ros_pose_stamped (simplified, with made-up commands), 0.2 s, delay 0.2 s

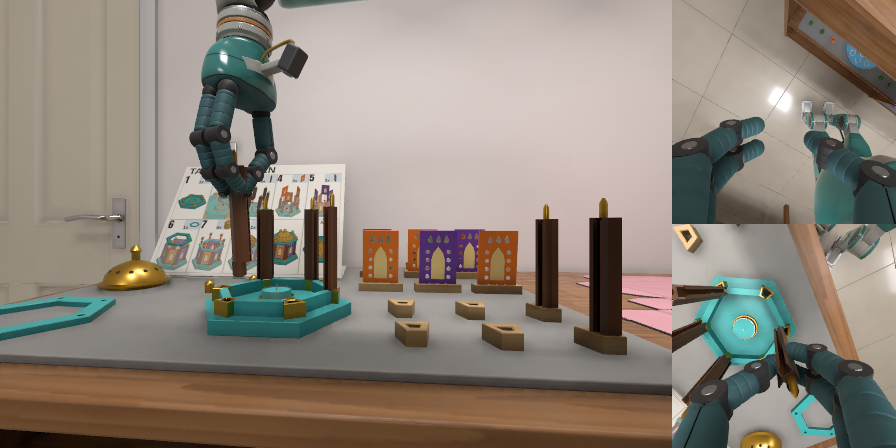R 519 -75 169, -1 4 -100, -60 80 4, 1, tips 0 -10 144, 12 9 146, -12 9 147. L 327 324 235, 0 0 -100, 0 -100 0, 35, tips 0 27 145, 12 -25 146, -12 -25 146. Base. Head -25 0. Camera 180 -37 123, 91 -42 0, -42 -91 0
right_pose: {position: {x: 0.5189, y: -0.0751, z: 0.1690}, orientation: {x: -0.319, y: 0.947, z: 0.023, w: 0.001}}
right_gripper: {position: 0.0014}
right_thumb: {thumb_x: 0.0000, thumb_y: -0.0097, thumb_z: 0.1445}
right_index: {index_x: 0.0115, index_y: 0.0089, index_z: 0.1461}
right_middle: {middle_x: -0.0115, middle_y: 0.0087, middle_z: 0.1470}
left_pose: {position: {x: 0.3268, y: 0.3237, z: 0.2350}, orientation: {x: -1.000, y: 0.000, z: 0.000, w: 0.000}}
left_gripper: {position: 0.0352}
left_thumb: {thumb_x: 0.0000, thumb_y: 0.0268, thumb_z: 0.1453}
left_index: {index_x: 0.0115, index_y: -0.0255, index_z: 0.1463}
left_middle: {middle_x: -0.0115, middle_y: -0.0255, middle_z: 0.1463}
base: {forward: 0.0000, left: 0.0000, turn_left: 0.000}
head: {pan: -0.430, tilt: 0.000}

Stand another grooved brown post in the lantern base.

right_pose: {position: {x: 0.5236, y: -0.0680, z: 0.1518}, orientation: {x: -0.261, y: 0.965, z: 0.024, w: 0.001}}
right_gripper: {position: 0.0000}
right_thumb: {thumb_x: 0.0000, thumb_y: 0.0166, thumb_z: 0.1290}
right_index: {index_x: 0.0115, index_y: -0.0114, index_z: 0.1354}
right_middle: {middle_x: -0.0115, middle_y: -0.0144, middle_z: 0.1349}
left_pose: {position: {x: 0.3268, y: 0.3236, z: 0.2351}, orientation: {x: -1.000, y: 0.000, z: 0.000, w: 0.000}}
left_gripper: {position: 0.0357}
left_thumb: {thumb_x: 0.0000, thumb_y: 0.0275, thumb_z: 0.1453}
left_index: {index_x: 0.0115, index_y: -0.0260, index_z: 0.1461}
left_middle: {middle_x: -0.0115, middle_y: -0.0260, middle_z: 0.1461}
